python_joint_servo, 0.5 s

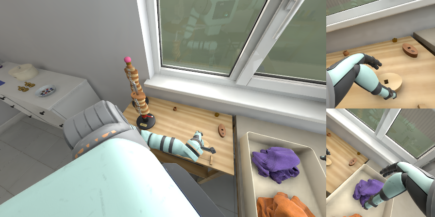R joints 50 72 -40 116 99 -70 45, 462 -199 303, -10 18 -98, 87 50 0, 77, tips 12 -5 105, 18 84 105, 4 84 105. L joints 9 26 -50 112 5 -97 149, 389 126 47, 40 -32 -86, -64 -77 0, 71, tips 13 2 104, 18 -81 105, 3 -81 105. Torso joints 314. Base. Head 51 49. Camera 71 60 678, 37 51 -78, 77 -63 -5
right.servo_j([0.870, 1.251, -0.692, 2.024, 1.733, -1.213, 0.793])
right.gripper.move(0.077)
right.move_thumb(0.012, -0.005, 0.105)
right.move_index(0.018, 0.084, 0.105)
right.move_middle(0.004, 0.084, 0.105)
left.servo_j([0.162, 0.451, -0.877, 1.958, 0.094, -1.698, 2.598])
left.gripper.move(0.071)
left.move_thumb(0.013, 0.002, 0.104)
left.move_index(0.018, -0.081, 0.105)
left.move_middle(0.003, -0.081, 0.105)
torso.move(0.314)
base.move(0.000, 0.000, 0.000)
head.move(0.884, 0.852)

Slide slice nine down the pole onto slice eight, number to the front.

right.move_index(0.017, 0.085, 0.105)
left.servo_j([0.162, 0.440, -0.903, 1.864, 0.034, -1.618, 2.627])
left.gripper.move(0.058)
left.move_thumb(0.013, -0.003, 0.105)
left.move_index(0.018, -0.075, 0.105)
left.move_middle(0.003, -0.076, 0.105)
